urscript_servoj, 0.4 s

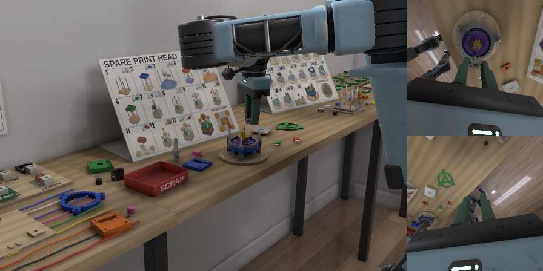R joints 114 71 -75 114 -79 107 -100, 404 -368 299, 1 0 -100, -56 -83 -1, 21. L joints 100 29 -92 108 -99 87 -40, 429 92 109, 0 1 -100, 87 -49 0, 25. Torso joints 466. Base. Camera -244 1047 429, 63 -71 -30, -75 -67 0
servoj([1.9981, 1.2334, -1.3054, 1.9959, -1.3874, 1.8747, -1.7535]) # right
rq_move(206) # right
servoj([1.7486, 0.5041, -1.6019, 1.8874, -1.7291, 1.5194, -0.6919]) # left
rq_move(197) # left
set_torso([0.466])
set_base([0.000, 0.000, 0.0000])

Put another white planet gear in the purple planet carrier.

servoj([1.9983, 1.2329, -1.3058, 1.9960, -1.3877, 1.8748, -1.7519]) # right
servoj([1.7226, 0.5051, -1.6192, 1.8851, -1.7600, 1.4983, -0.6911]) # left
rq_move(255) # left
set_base([0.000, 0.000, 0.0002])
